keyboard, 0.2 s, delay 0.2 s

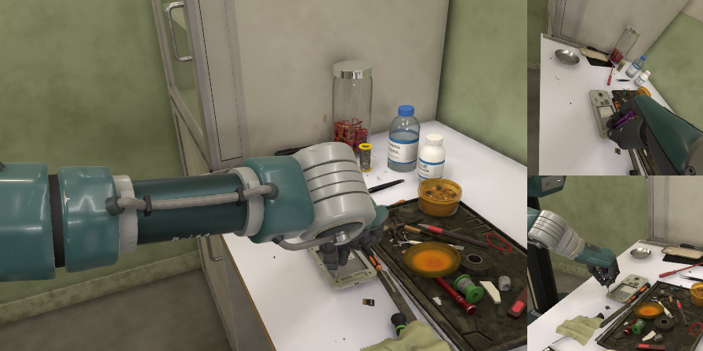R 64 391 462, -3 99 13, 42 -11 90, 0, tips 16 41 124, 25 54 126, 6 51 124, -10 41 62, -22 40 56. Camera 447, -4 49 87, 100 8 0

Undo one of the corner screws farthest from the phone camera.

> r2
